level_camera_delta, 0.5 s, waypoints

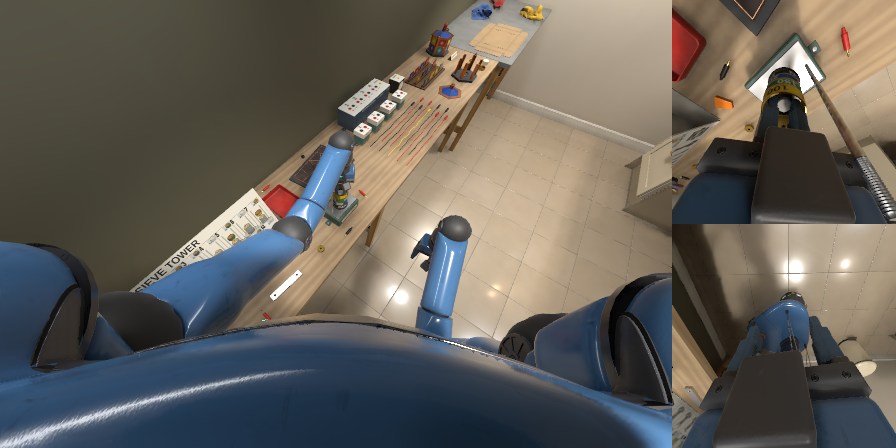R 309 742 270, 0 100 0, 88 0 -47, 69. L 17 694 532, 0 100 0, 100 0 1, 18. Base. Camera 839, 0 87 48, 100 0 0

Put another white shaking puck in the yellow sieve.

R500500499 L500500500500500500515 B500500500
